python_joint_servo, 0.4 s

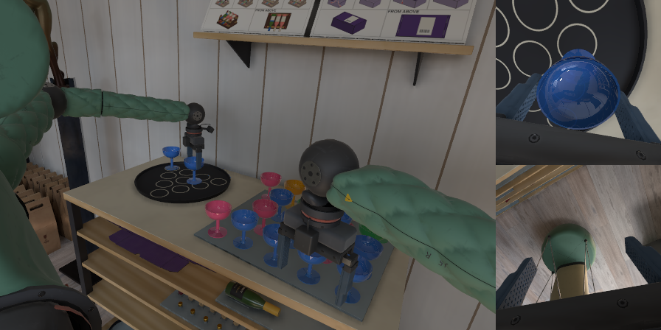R joints 96 59 -79 141 -76 98 -97, 482 -203 235, 0 0 -100, 0 -100 0, 110. L joints 109 63 -117 84 100 -81 3, 825 589 127, -1 0 -100, -26 -96 1, 88. Torso joints 644. Base. Camera 81 -407 611, 68 63 -37, 69 -72 6
right.servo_j([1.668, 1.037, -1.375, 2.460, -1.327, 1.707, -1.698])
right.gripper.move(0.110)
left.servo_j([1.909, 1.099, -2.039, 1.467, 1.742, -1.421, 0.053])
left.gripper.move(0.088)
torso.move(0.644)
base.move(0.000, 0.000, 0.000)

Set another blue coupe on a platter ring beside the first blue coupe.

right.servo_j([1.666, 1.039, -1.377, 2.460, -1.330, 1.705, -1.699])
left.servo_j([1.919, 1.154, -2.071, 1.348, 1.748, -1.420, 0.105])
left.gripper.move(0.084)
torso.move(0.645)
